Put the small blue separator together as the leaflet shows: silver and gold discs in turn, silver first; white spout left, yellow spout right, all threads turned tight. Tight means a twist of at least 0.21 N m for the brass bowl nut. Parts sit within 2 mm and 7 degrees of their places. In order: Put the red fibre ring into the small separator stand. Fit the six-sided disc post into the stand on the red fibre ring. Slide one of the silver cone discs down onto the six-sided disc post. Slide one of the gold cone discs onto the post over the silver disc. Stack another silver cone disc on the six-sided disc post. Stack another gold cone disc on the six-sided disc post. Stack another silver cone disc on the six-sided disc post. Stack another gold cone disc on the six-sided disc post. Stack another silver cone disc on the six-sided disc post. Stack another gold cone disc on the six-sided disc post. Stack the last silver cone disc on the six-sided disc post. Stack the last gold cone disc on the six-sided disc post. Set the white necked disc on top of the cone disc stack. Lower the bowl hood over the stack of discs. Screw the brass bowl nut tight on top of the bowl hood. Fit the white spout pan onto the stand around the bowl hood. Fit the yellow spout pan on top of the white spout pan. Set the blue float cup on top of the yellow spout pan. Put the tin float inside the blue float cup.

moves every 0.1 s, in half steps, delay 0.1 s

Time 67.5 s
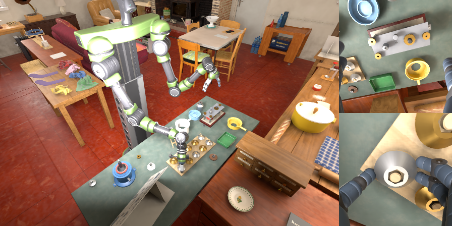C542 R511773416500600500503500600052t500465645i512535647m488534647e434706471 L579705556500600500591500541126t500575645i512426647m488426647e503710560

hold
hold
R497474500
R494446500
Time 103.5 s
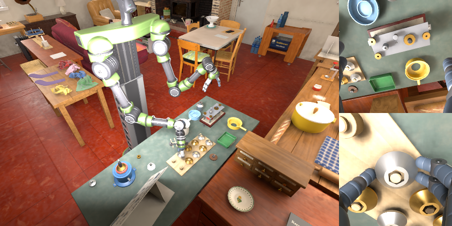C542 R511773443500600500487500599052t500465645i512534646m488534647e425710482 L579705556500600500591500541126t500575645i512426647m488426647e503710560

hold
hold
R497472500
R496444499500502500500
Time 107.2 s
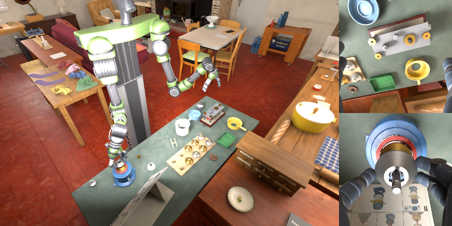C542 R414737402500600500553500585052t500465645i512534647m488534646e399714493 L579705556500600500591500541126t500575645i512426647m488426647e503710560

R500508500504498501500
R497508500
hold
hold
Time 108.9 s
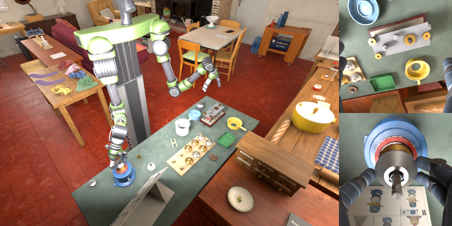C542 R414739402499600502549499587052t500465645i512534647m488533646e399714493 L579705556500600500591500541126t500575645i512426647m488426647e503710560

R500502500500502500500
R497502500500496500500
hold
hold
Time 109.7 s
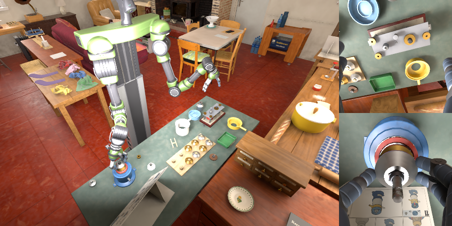C542 R414741402499600502552499585052t500465645i512534647m488534646e399714493 L579705556500600500591500541126t500575645i512426647m488426647e503710560

R500538500t500503500i500497499m500498500
R500524500t500501500i500499500m500499500
Rt500499500i500501500m500501500
Rt500498500i500502500m500502500
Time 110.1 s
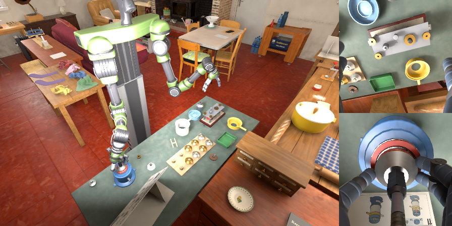C542 R414747402499600502552499585052t500465645i512534647m488534647e398713495 L579705556500600500591500541126t500575645i512426647m488426647e503710560

Rt500497500i500504500m500504500
Ri500503500m500503500
Rt500498500
hold
Rm500501500
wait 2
R499476501
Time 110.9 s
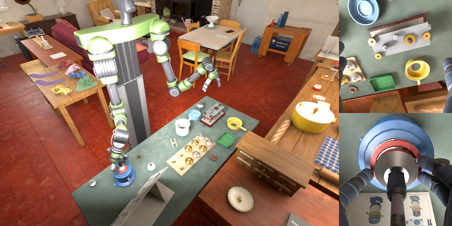C542 R414747402499600502552499585059t500461645i512538647m488538646e398713495 L579705556500600500591500541126t500575645i512426647m488426647e503710560

R499454501
R499432501
R501424501499498499500
R513422504499496499500
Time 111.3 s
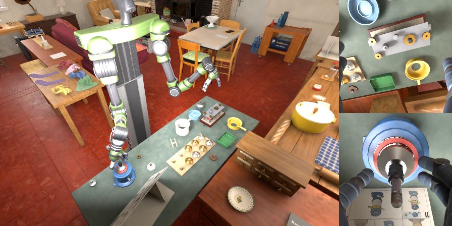C542 R414740402499600502552499585059t500461645i512538647m488538646e398713494 L579705556500600500591500541126t500575645i512426647m488426647e503710560

R533430510500492500500t500498500i500502500m500502500
R568450519500488500500
R601472526500482500500
R623490531500480500500
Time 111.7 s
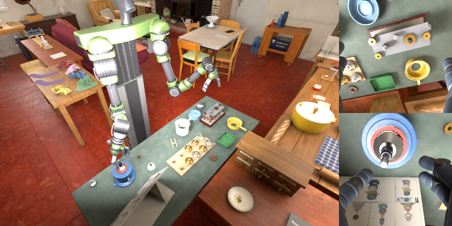C542 R421729404499600501548500588062t500460645i512539647m488539646e400714489 L579705556500600500591500541126t500575645i512426647m488426647e503710560

R630500532501478499500
R632508534501478499500
R629512534500478497500
R629514534500478497500
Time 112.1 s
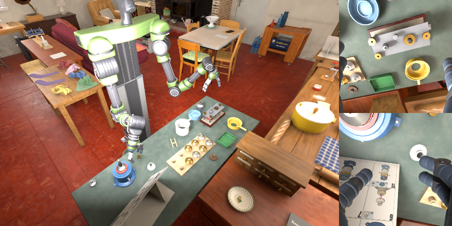C542 R443729409498600501536500593063t500460645i512539647m488539646e402714485 L579705556500600500591500541126t500575645i512426647m488426647e503710560

R629516534500476497500
R630518532500476497500
R630522532500476497500
R629524534500478497500
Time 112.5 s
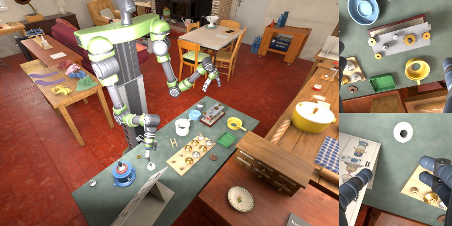C542 R465732415499600500523500597063t500460645i512539647m488539646e408713481 L579705556500600500591500541126t500575645i512426647m488426647e503710560

R628526532500478497500
R628528532500478497500
R626532531500478497500
R625536532501478499500
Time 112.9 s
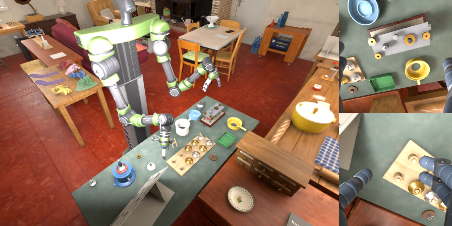C542 R487737420499600500510500599063t500460645i512539647m488539646e418712478 L579705556500600500591500541126t500575645i512426647m488426647e503710560

R623540531501478499500
R621546531500476497500
R618552531500476497500
R609566528500478497500
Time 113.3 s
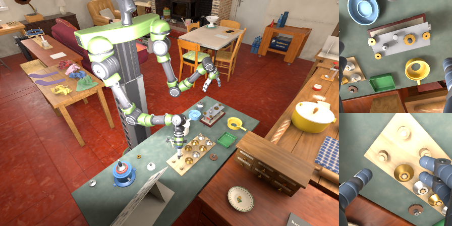C542 R508744425499600500497500600063t500460645i512539647m488539646e429708475 L579705556500600500591500541126t500575645i512426647m488426647e503710560

R596576524500478497500
R565582516500482497500
R535576509500484497500
R510552504
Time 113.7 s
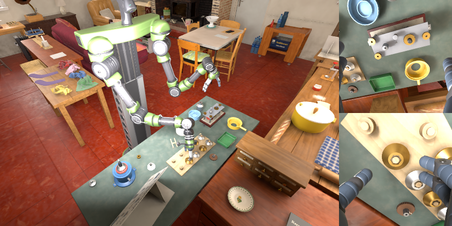C542 R524757429499600500485500599063t500460645i512539647m488539646e439704474 L579705556500600500591500541126t500575645i512426647m488426647e503710560

hold
R497506500
hold
hold
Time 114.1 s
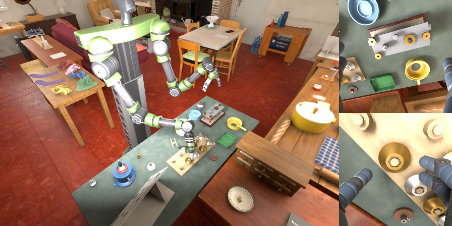C542 R525762430500600500482500598063t500460645i512539647m488539646e440704474 L579705556500600500591500541126t500575645i512426647m488426647e503710560

hold
R496524499500494500500
R497548497500488500500
R496564499
R497558500
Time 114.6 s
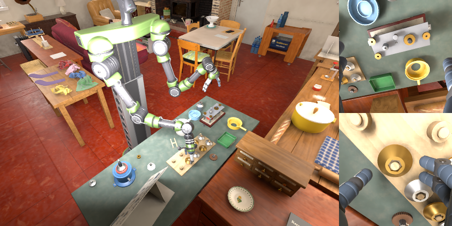C542 R525765429500600500480500598063t500460645i512539647m488539646e439704474 L579705556500600500591500541126t500575645i512426647m488426647e503710560

R497538500
hold
hold
R497500500
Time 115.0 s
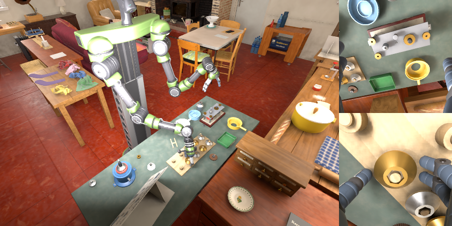C542 R525773429500600500477500597063t500460645i512539647m488539646e440704474 L579705556500600500591500541126t500575645i512426647m488426647e503710560

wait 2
Rt500505500i500495500m500495500
hold
Rt500505500i500495500m500495500
Rt500505500i500495500m500495500
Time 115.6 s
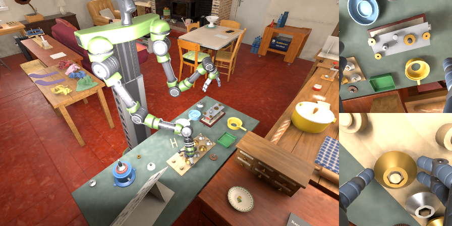C542 R525773429500600500477500597055t500464645i512536647m488536646e440704474 L579705556500600500591500541126t500575645i512426647m488426647e503710560

Ri500497500m500498500
Rt500504499i500497499m500497499
Rt500505499i500496499m500496499
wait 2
R497472500
R494444500500502500500
R477412495499510499500
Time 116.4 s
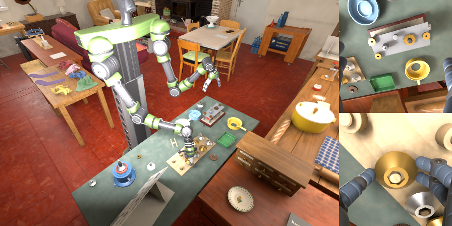C542 R525773429500600500477500597051t500466645i512534646m488534646e440704474 L579705556500600500591500541126t500575645i512426647m488426647e503710560

R456398491500520500500
R429394484500528500500
R413396480500532500500
R398406476500532500500
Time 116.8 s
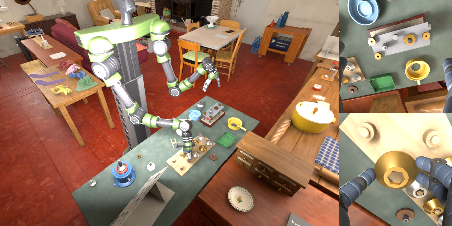C542 R519757428501600500486500599051t500466645i512534646m488534646e435706475 L579705556500600500591500541126t500575645i512426647m488426647e503710560

R394410474501532501500
R388416474501532501500
R387420473501532501500
R381426473500530503500
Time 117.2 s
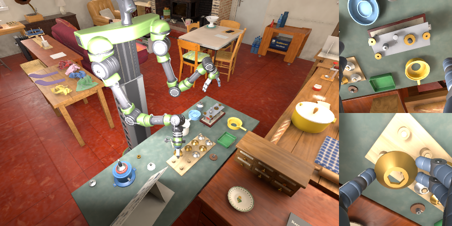C542 R503741424501600500504500600051t500466645i512534646m488534646e427709476 L579705556500600500591500541126t500575645i512426647m488426647e503710560

R379428472500530503500
R377432472500528503500
R375436470500528500500
R374440469500526500500
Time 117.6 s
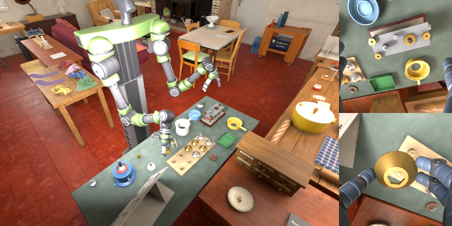C542 R483729419501600500521500598051t500466645i512534646m488534646e420711476 L579705556500600500591500541126t500575645i512426647m488426647e503710560

R372444470499526501500
R371446469500524503500
R370450470500522503500
R368456469501522501500
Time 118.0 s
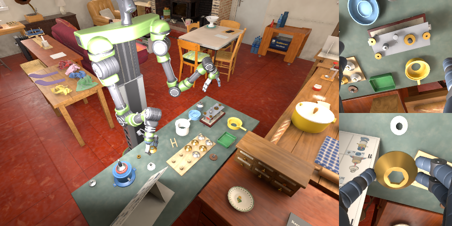C542 R462719414501600500535500593051t500466645i512534646m488534646e413712477 L579705556500600500591500541126t500575645i512426647m488426647e503710560

R367464468500522500500
R367474468499524501500
R368482469500528503500
R375498470500536503500
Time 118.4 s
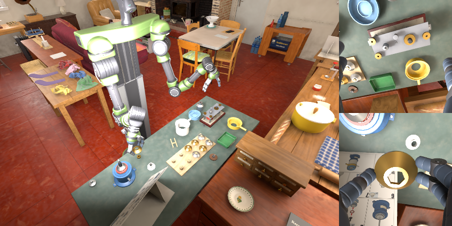C542 R440713409501600500547499588051t500466645i512534646m488534646e408713477 L579705556500600500591500541126t500575645i512426647m488426647e503710560

R382516472500542503500
R398546476499546501500
R415574481499544501500
R445596488499536501500
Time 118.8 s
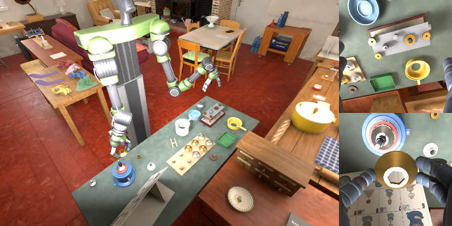C542 R421715404501600500565500576051t500466645i512534646m488534646e405713478 L579705556500600500591500541126t500575645i512426647m488426647e503710560

R469606495499526501500
R489594500
R496576501
R499544501
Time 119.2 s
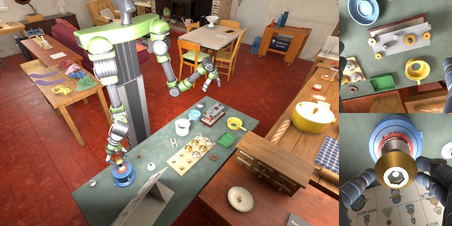C542 R414731402500600500578500563051t500466645i512534646m488534646e401714486 L579705556500600500591500541126t500575645i512426647m488426647e503710560

R499522501500500500500
hold
hold
hold
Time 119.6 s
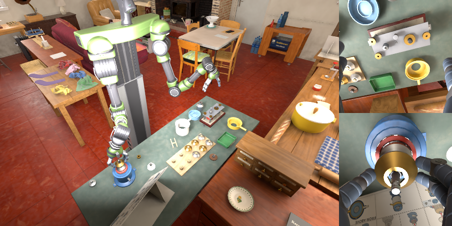C542 R414737402500600500578500562051t500466645i512534646m488534646e400714489 L579705556500600500591500541126t500575645i512426647m488426647e503710560

R499504501
R499508501503502500500
R497508500
R497504500
hold
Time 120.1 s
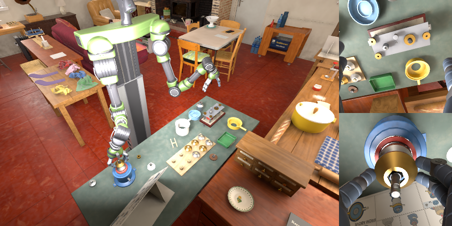C542 R414738403500600501578500562051t500466645i512534646m488534646e400714489 L579705556500600500591500541126t500575645i512426647m488426647e503710560

hold
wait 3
R500500503
hold
hold
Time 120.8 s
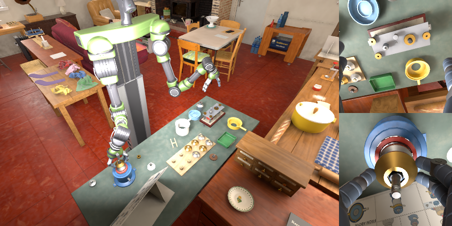C542 R414738402500600501579499562051t500466645i512534646m488534646e400714488 L579705556500600500591500541126t500575645i512426647m488426647e503710560

hold
hold
R499500499
R499502499
R499502499500498500500
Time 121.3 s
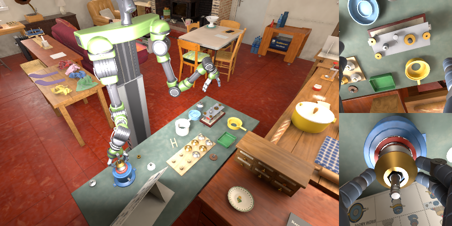C542 R414738403500600501579499562051t500466645i512534646m488534646e400714489 L579705556500600500591500541126t500575645i512426647m488426647e503710560

R497502500500494500500
R499502501500492500500
R499502501500502500500
R499502501500512500500
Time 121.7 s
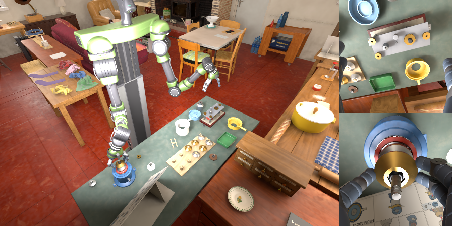C542 R414739402500600501577499564051t500466645i512534646m488534646e400714489 L579705556500600500591500541126t500575645i512426647m488426647e503710560

R499502501500510500500
R499502501500500500500
hold
hold
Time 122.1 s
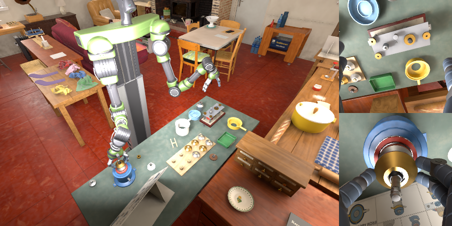C542 R414739402500600501579499561051t500466645i512534646m488534646e400714488 L579705556500600500591500541126t500575645i512426647m488426647e503710560

hold
R497518500
R497534500
R499542501
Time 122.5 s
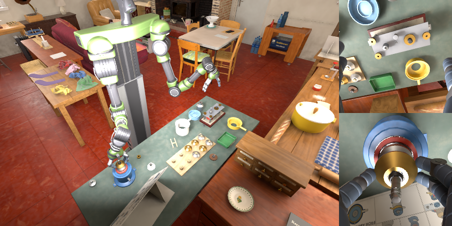C542 R414741402500600501578500562051t500466645i512534646m488534646e400714489 L579705556500600500591500541126t500575645i512426647m488426647e503710560

R499534501t500503500i500497500m500498500
R499522501t500501500i500499500m500499500
Rt500499500i500501500m500501500
Rt500498500i500502500m500502500
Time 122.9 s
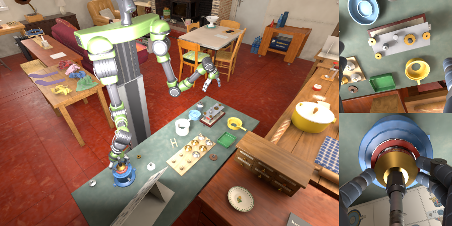C542 R414746402500600501578500562052t500465645i512534647m488534646e399714491 L579705556500600500591500541126t500575645i512426647m488426647e503710560

Rt500497500i500503500m500503500
Ri500503500m500503500
Rt500498500m500502500
hold
Rt500499500
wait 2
R499476501
R499452501
